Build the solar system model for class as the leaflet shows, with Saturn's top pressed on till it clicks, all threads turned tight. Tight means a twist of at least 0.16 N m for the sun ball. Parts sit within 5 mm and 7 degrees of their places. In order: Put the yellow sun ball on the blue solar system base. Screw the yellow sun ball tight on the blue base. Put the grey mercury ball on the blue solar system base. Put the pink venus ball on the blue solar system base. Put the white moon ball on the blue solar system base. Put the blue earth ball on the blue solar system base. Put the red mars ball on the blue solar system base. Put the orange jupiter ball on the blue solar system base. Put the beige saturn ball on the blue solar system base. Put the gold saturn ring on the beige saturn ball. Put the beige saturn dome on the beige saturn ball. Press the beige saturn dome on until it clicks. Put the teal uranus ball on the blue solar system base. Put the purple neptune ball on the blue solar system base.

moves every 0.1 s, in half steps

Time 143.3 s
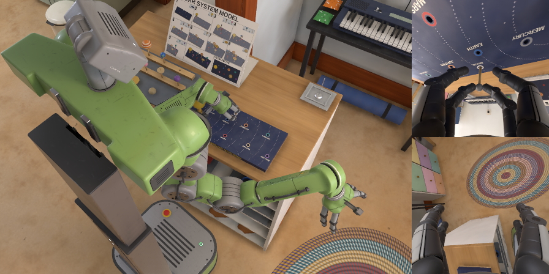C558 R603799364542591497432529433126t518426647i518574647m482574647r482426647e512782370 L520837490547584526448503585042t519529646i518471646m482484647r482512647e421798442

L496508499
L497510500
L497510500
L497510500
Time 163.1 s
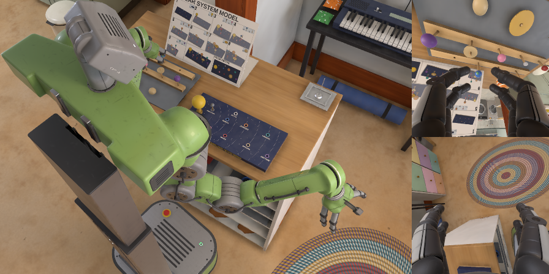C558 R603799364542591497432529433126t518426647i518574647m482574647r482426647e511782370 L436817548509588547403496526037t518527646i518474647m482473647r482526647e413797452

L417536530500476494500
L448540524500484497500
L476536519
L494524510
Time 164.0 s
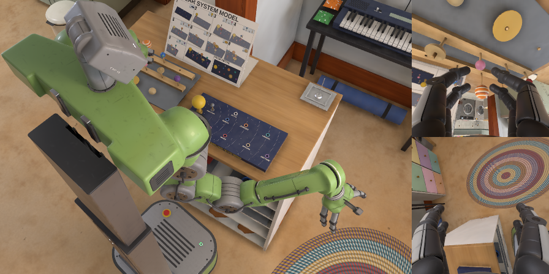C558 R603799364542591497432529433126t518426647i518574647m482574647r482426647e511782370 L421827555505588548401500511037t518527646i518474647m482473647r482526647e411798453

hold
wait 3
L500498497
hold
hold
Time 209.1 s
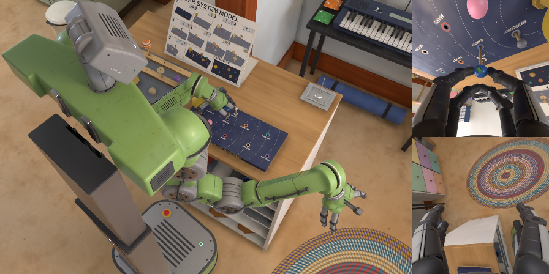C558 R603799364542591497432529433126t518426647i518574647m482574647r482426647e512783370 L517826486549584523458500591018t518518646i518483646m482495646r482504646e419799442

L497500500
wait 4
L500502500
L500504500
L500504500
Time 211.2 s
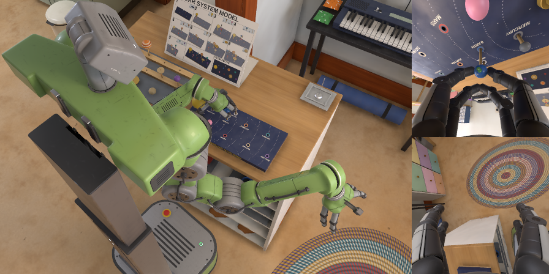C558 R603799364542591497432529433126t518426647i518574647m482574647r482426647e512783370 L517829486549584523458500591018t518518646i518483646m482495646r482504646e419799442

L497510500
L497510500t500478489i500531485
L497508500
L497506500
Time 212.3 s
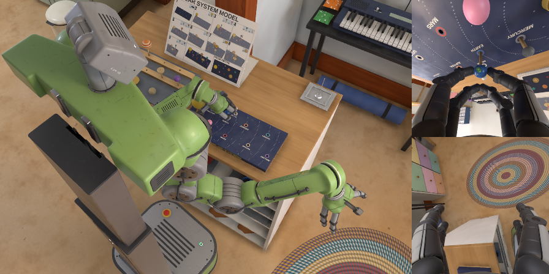C558 R603799364542591497432529433126t518426647i518574647m482574647r482426647e512783370 L517832486549584523458500591020t518518646i518482647m482494646r482505647e418799441

Lt500501500i500499500m500499500r500501500
Lt500501499i500498499m500499499r500501499
L496496499t500502499i500498499m500498499r500502499
L494488498t500509500i500492500m500488500r500512500
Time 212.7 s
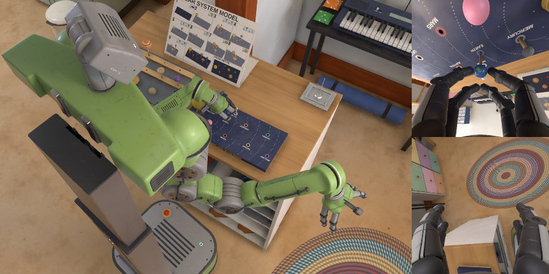C558 R603799364542591497432529433126t518426647i518574647m482574647r482426647e512783370 L517832486549584523458500591024t518520646i518480646m482492646r482507647e418799441

L491478498t500510501i500491500m500482500r500519500
L484464510500496500500t500507501i500494500m500484501
L477456528500492500500t500501500i500499500
L466454553500484500500t500498500
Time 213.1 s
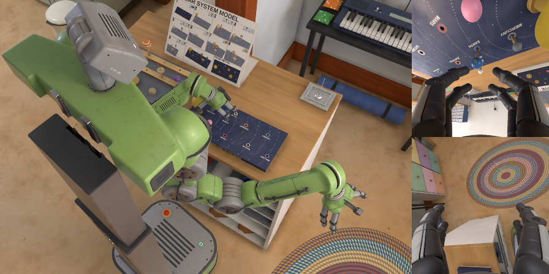C558 R603799364542591497432529433126t518426647i518574647m482574647r482426647e512783370 L514826488548584524455500589041t518529646i518472646m482475647r482525647e418799442

L454458573500478500500t500497500
L442464584500474500500
L435470586500472500500
L429474581500470503500
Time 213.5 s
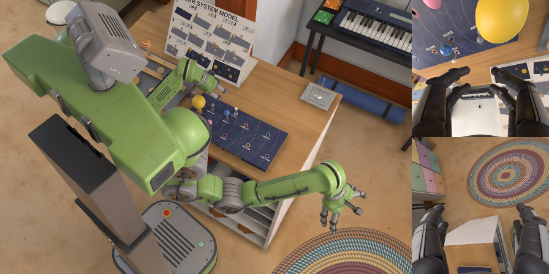C558 R603799364542591497432529433126t518426647i518574647m482574647r482426647e512783370 L503818505544584532441500580037t518526646i518473646m482474647r482526647e419798444

L424478580502470501500
L421480578502470501500
L419484578500470500500
L417486574500470500500
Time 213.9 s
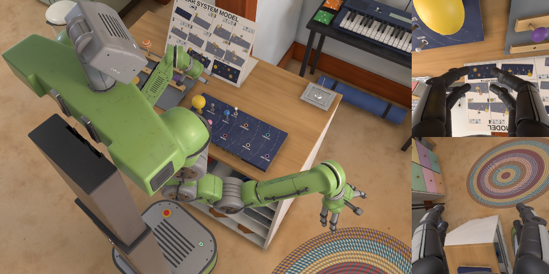C558 R603799364542591497432529433126t518426647i518574647m482574647r482426647e512783370 L488814521536584540425500566037t518526646i518473646m482474647r482526647e418797446

L415490572502470501500
L414490571500468503500
L414492568500468503500
L409494567502470501500
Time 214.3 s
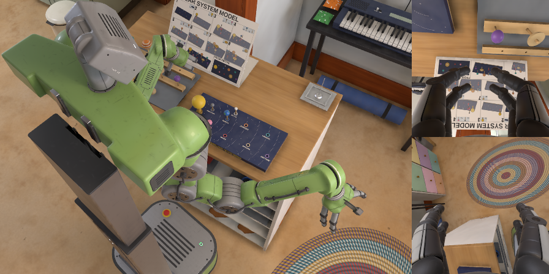C558 R603799364542591497432529433126t518426647i518574647m482574647r482426647e512783370 L470812536526585546413500548037t518526646i518473646m482474647r482526647e418796450

L409498564500470500500
L407500563500470500500
L409500562502472501500
L406502562502472501500
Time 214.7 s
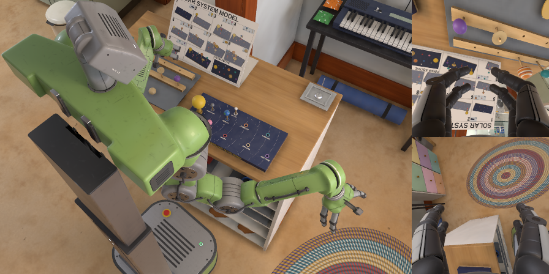C558 R603799364542591497432529433126t518426647i518574647m482574647r482426647e512783370 L451812550516585551405500530037t518526646i518473646m482474647r482526647e416796455

L406504559502472501500
L404508555500472500500
L402510554500472500500
L401510552502474501500
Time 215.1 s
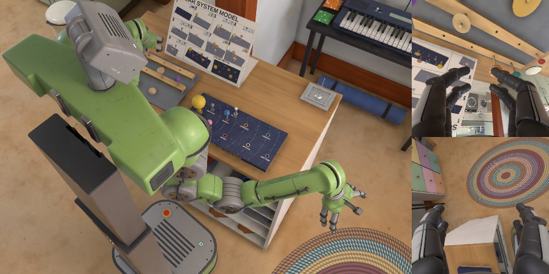C558 R603799364542591497432529433126t518426647i518574647m482574647r482426647e512783370 L430814562506585553401501510037t518526646i518473646m482474647r482526647e414795461

L402512548500476503500
L400518544500476503500
L399520543502476501500
L398524537500476500500
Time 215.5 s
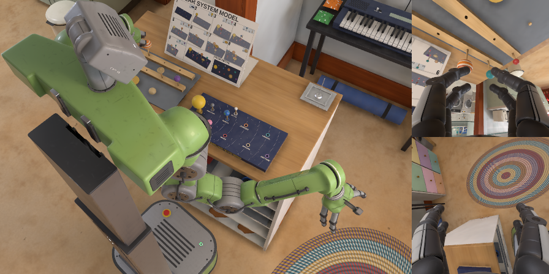C558 R603799364542591497432529433126t518426647i518574647m482574647r482426647e512783370 L410817572497585553400500493037t518526646i518473646m482474647r482526647e410793467

L400528531500476500500
L404532524502478501500
L413534516502482501500
L437534510502486501500
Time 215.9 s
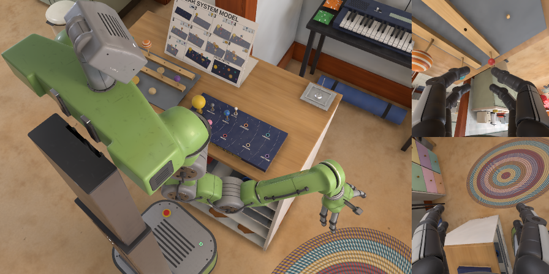C558 R603799365542591497432529433126t518426647i518574647m482574647r482426647e512783370 L389824577489585552402500478037t518526646i518473646m482474647r482526647e406792472

L461530509502492501500
L482520506
hold
L500502497
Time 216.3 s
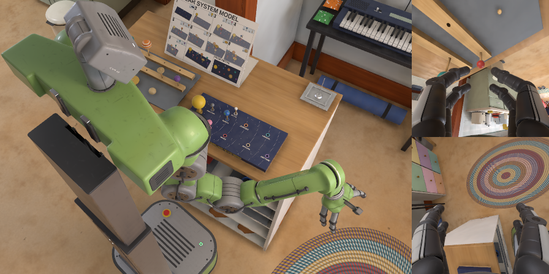C558 R603799365542591497432529433126t518426647i518574647m482574647r482426647e512783370 L384828579487585551403500475037t518526646i518473646m482474647r482526647e404792472

hold
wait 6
L500500497
hold
hold
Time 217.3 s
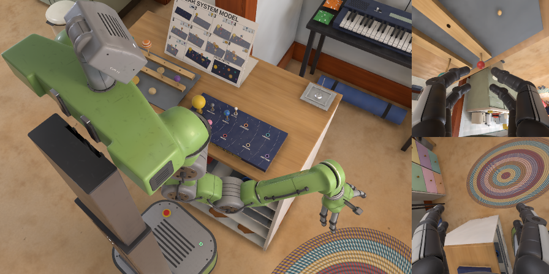C558 R603799364542591497432529433126t518426647i518574647m482574647r482426647e512783370 L384829579486585552403500475037t518526646i518473646m482474647r482526647e404792472

hold
L496514507t500499500i500502500m500503500r500498500
L496528515t500494499i500508498m500509498r500491498
L496532517t500499500i500502500m500503500r500498500
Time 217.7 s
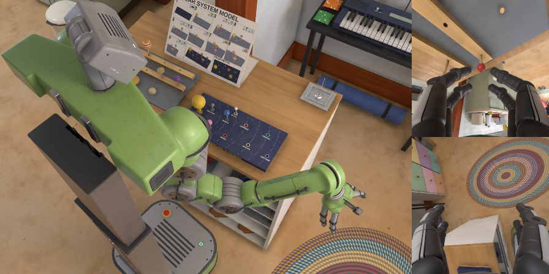C558 R603799364542591497432529433126t518426647i518574647m482574647r482426647e512783370 L384833581486585551403500475030t518523646i518477646m482479646r482522646e404792473

L496524515t500494499i500509498m500508498r500491498
L496516507t500502501i500497501m500496501r500503501
L497506503i500497501
L497502500500498500500
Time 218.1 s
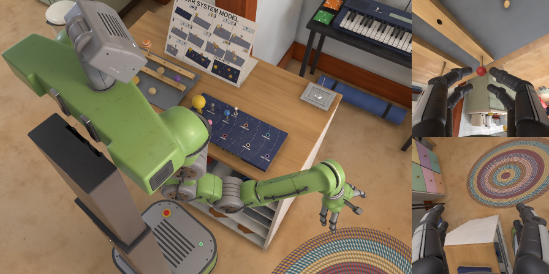C558 R603799365542591497432529433126t518426647i518574647m482574647r482426647e512783370 L383836583486585551403500475031t518524647i518477646m482477647r482523646e404792475

L498500499
hold
Lr500501500
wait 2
L497498500t500494500i500505500m500505500r500495500
hold
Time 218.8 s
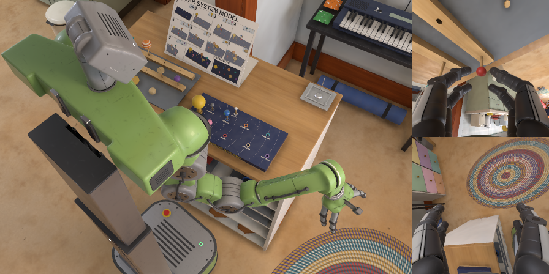C558 R603799365542591497432529433126t518426647i518574647m482574647r482426647e512783370 L383836583486585551403500474031t518523647i518476647m482476647r482524647e404792475

L497498500t500494500i500505500m500505500r500495500
Lt500494500i500505500m500506500r500495500
Lt500495500i500505500m500505500r500495500
Lt500494500i500505500m500506500r500495500
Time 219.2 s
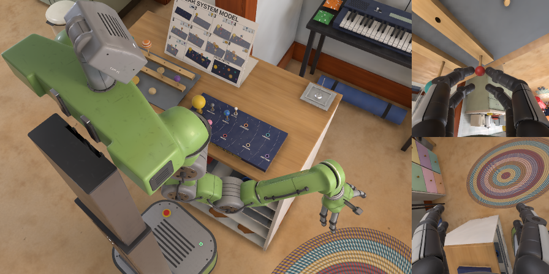C558 R603799365542591497432529433126t518426647i518574647m482574647r482426647e512783370 L383836583486585551403500474017t518516647i518482647m482483647r482517647e404791475

Lt500499500i500501500m500506500r500495500
Lm500506500r500495500
Li500500499m500506500r500495500
Lm500506500r500495500
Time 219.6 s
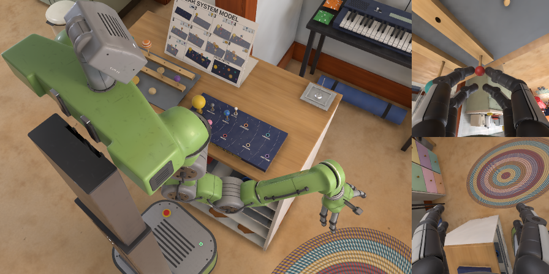C558 R603799364542591497432529433126t518426647i518574647m482574647r482426647e512783370 L383836583486585551403500474017t518515647i518482647m482490647r482512647e404791475

Lm500506500r500495500
Lr500495500
Lt500497499i500502499m500502499r500499499
Lt500492497i500510497m500510495r500491496
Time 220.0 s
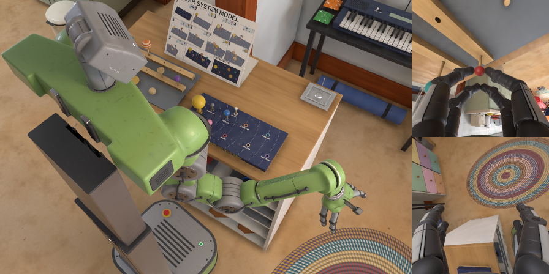C558 R603799365542591497432529433126t518426647i518574647m482574647r482426647e512783370 L383836583486585551403500474017t518515647i518482647m482494647r482508647e404791475

Lt500486494i500519493m500518490r500483491
Lt500484493i500524490m500522487r500478488
Lt500484493
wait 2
L498490499
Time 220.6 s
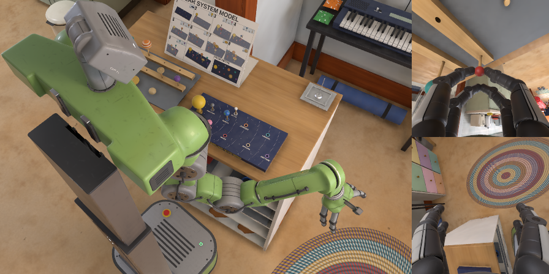C558 R603799365542591497432529433126t518426647i518574647m482574647r482426647e512783370 L383836583486585551403500474013t518513646i518483646m482496646r482506646e404791475

L500482497
L500478497
L500478497
L500474500
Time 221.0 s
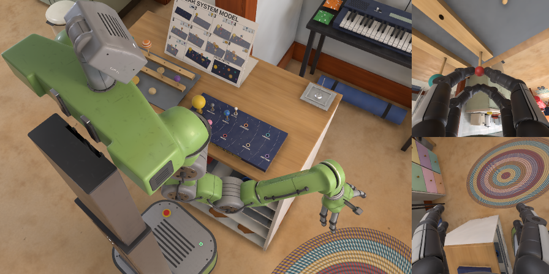C558 R603799364542591497432529433126t518426647i518574647m482574647r482426647e512783370 L383832583486585551403500474013t518513646i518483646m482496646r482506646e404791476

L504470501500502500500
L516460506500504500500
L531448510500506500500
L551434511501510498500
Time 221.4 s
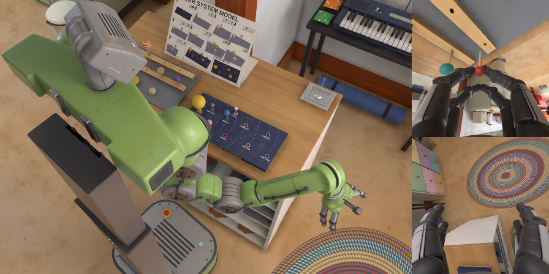C558 R603799365542591497432529433126t518426647i518574647m482574647r482426647e512783370 L385826584487585552403500476013t518513646i518483646m482496646r482506646e404789478

L567430507500514500500
L581428500500516500500
L586434488498516499500
L587442477500518497500
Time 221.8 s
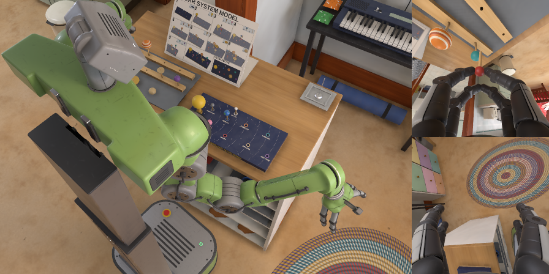C558 R603799365542591497432529433126t518426647i518574647m482574647r482426647e512783370 L402810585493584553401500487013t518513646i518483646m482496646r482506646e409787481

L590450468500518497500
L592456460501520498500
L590462453500520500500
L589470447498520499500
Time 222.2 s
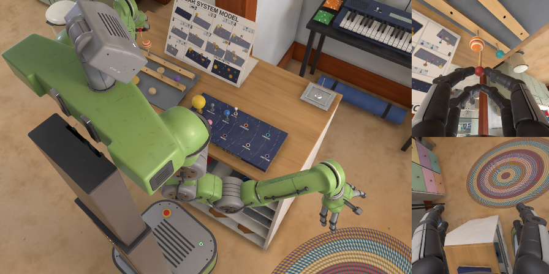C558 R603799364542591497432529433126t518426647i518574647m482574647r482426647e512783370 L419801579500584554400501499013t518513646i518483646m482496646r482506646e414787477

L590476443500520497500
L588482439500522497500
L585486433498522499500
L582490431498522499500
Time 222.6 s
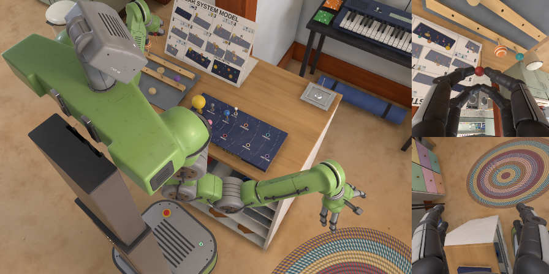C558 R603799364542591497432529433126t518426647i518574647m482574647r482426647e512783370 L441796565509584553401501515013t518513646i518483646m482496646r482506646e419788471

L582494428500522497500
L580498426500524497500
L577500424498526499500
L576504423498526499500
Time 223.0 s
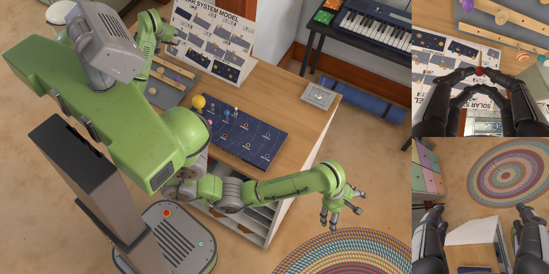C558 R603799364542591497432529433126t518426647i518574647m482574647r482426647e512783370 L458795550519584551405502531013t518513646i518483646m482496646r482506646e421790463

L574508421498526499500
L573512420500526497500
L571512419500526497500
L567516418498526499500
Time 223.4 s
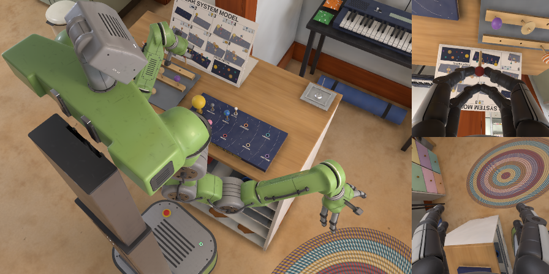C558 R603799364542591497432529433126t518426647i518574647m482574647r482426647e512783370 L474797533528583547412503548013t518513646i518483646m482496646r482506646e422793454

L565518416498528499500
L564522415500528497500
L561524415500528497500
L558526416498528499500
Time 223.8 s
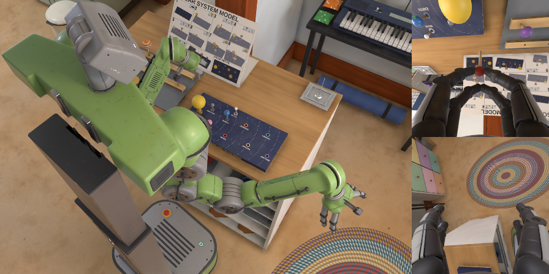C558 R603799364542591497432529433126t518426647i518574647m482574647r482426647e512783370 L489802516537583541423503564013t518513646i518483646m482496646r482506646e420795447

L557528414498528499500
L555532413497528497500
L552534413498528496500
L549536413500528497500
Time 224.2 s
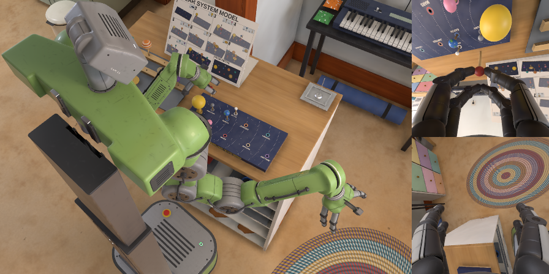C558 R603799364542591497432529433126t518426647i518574647m482574647r482426647e512783370 L501808498545583532437504578013t518513646i518483646m482496646r482506646e417797442

L545540412498528499500
L541544411498528499500
L538546412497528497500
L531548416498526499500
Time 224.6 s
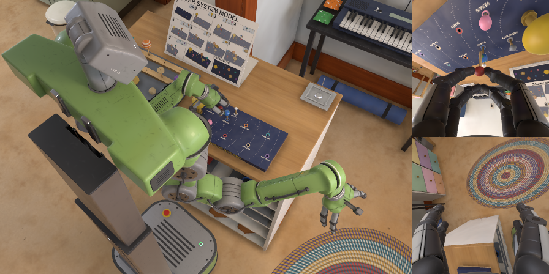C558 R603799364542591497432529433126t518426647i518574647m482574647r482426647e512783370 L511817479550583522454504588013t518513646i518483646m482496646r482506646e414798439

L525548427498522499500
L517542446500516497500
L511534468500510497500
L504522485
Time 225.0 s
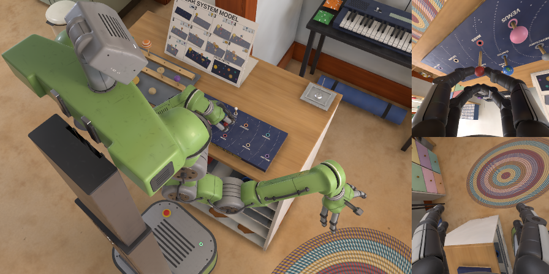C558 R603799364542591497432529433126t518426647i518574647m482574647r482426647e512783370 L515826467553583516464504593013t518513646i518483646m482496646r482506646e411799438

L501510496498502499500
L498502499
hold
hold
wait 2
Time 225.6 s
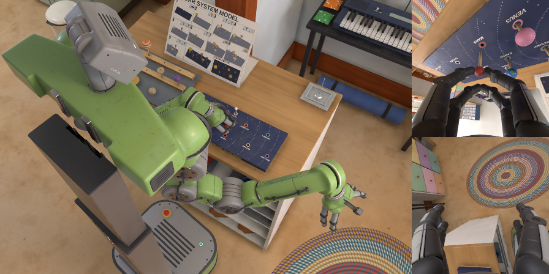C558 R603799364542591497432529433126t518426647i518574647m482574647r482426647e512783370 L516828466554583515465505594013t518513646i518483646m482496646r482506646e411800438

hold
hold
L496500502
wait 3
L487500497500500503500
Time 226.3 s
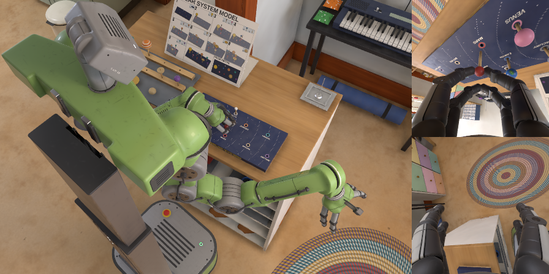C558 R603799364542591497432529433126t518426647i518574647m482574647r482426647e512783370 L515828466554583515465505594013t518513646i518483646m482496646r482506646e411800438

L480504496498500506500
L483506496498500506500
L490508499499500504500
L496506499
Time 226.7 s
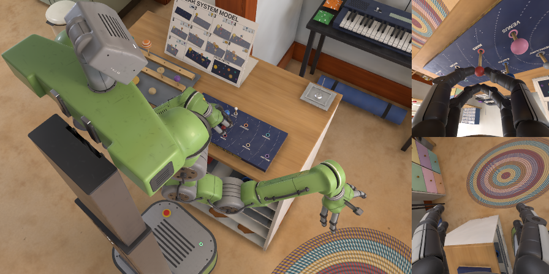C558 R603799364542591497432529433126t518426647i518574647m482574647r482426647e512783370 L513829466550585514465505594013t518513646i518483646m482496646r482506646e410799438

L499504502
L500502500
L500502500
hold
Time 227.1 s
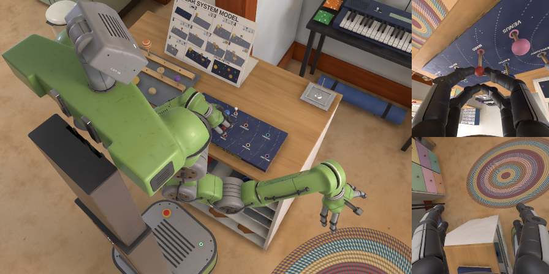C558 R603799364542591497432529433126t518426647i518574647m482574647r482426647e512783370 L513830466550585515465505594013t518513646i518483646m482496646r482506646e410800438

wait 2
L499500502
L502502501
L503504503
L502504501
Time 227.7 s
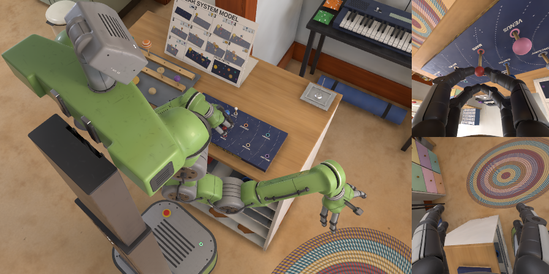C558 R603799364542591497432529433126t518426647i518574647m482574647r482426647e512783370 L514831466550585515465505594013t518513646i518483646m482496646r482506646e411800438

L500504500
L500502500
L500502500
L497502500
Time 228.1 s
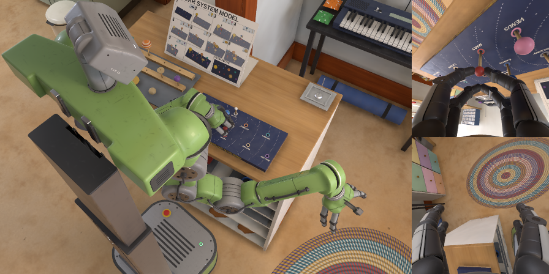C558 R603799364542591497432529433126t518426647i518574647m482574647r482426647e512783370 L515832466550585515465505594013t518513646i518483646m482496646r482506646e411800438

hold
L496502499
hold
hold
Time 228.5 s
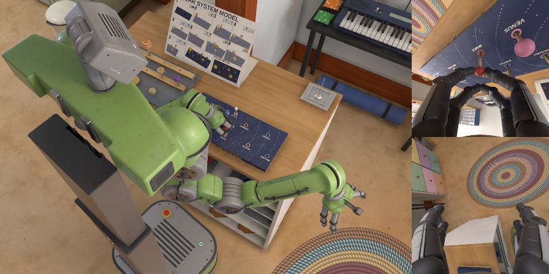C558 R603799364542591497432529433126t518426647i518574647m482574647r482426647e512783370 L514832466550585515465505594013t518513646i518483646m482496646r482506646e411800438

hold
L497502500
L497504500
L497508500
L496510499
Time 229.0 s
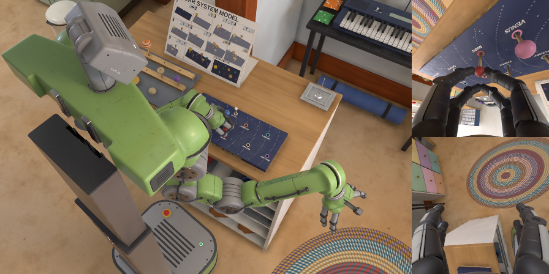C558 R603799364542591497432529433126t518426647i518574647m482574647r482426647e512783370 L514833466550585514465505594013t518513646i518483646m482496646r482506646e411800438

L496510499
L497510500
L497508500
L497506500
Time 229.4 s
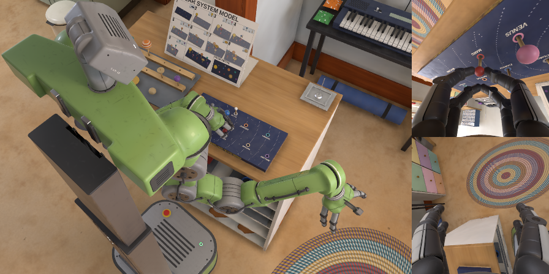C558 R603799364542591497432529433126t518426647i518574647m482574647r482426647e512783370 L514835466550585515465505594013t518513646i518483646m482496646r482506646e410800438

L497504500
L497502500
hold
hold
Lt500492497i500512496m500511495r500489495
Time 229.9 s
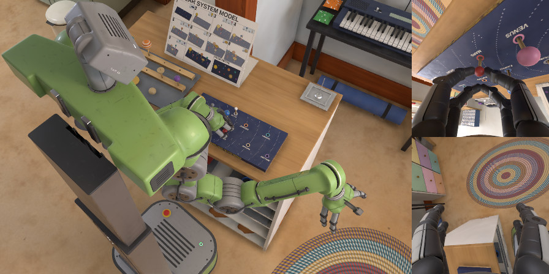C558 R603799364542591497432529433126t518426647i518574647m482574647r482426647e512783370 L514836466550585515465505594013t518513646i518483646m482496646r482506646e410800438

Lt500501500i500501500m500501500r500499500
L497498500i500499500m500499500r500501500
Lt500501500i500498500m500499500r500501500
Lt500501499m500498499r500502499
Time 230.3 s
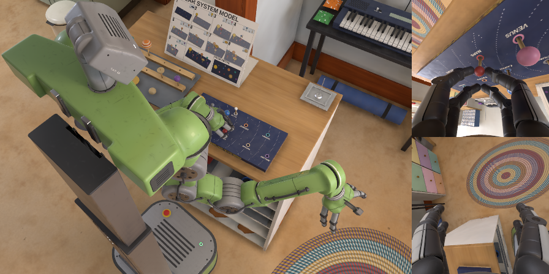C558 R603799364542591497432529433126t518426647i518574647m482574647r482426647e512783370 L514836466550585515465505594018t518515647i518481647m482494646r482508646e410800438

L497496500t500502499i500498499m500498499r500502499
L496488499t500508500i500492500m500487500r500512500
L492478501t500513500i500486500m500480501r500518501
L490466512500496500500t500517501i500482501m500476501r500521501
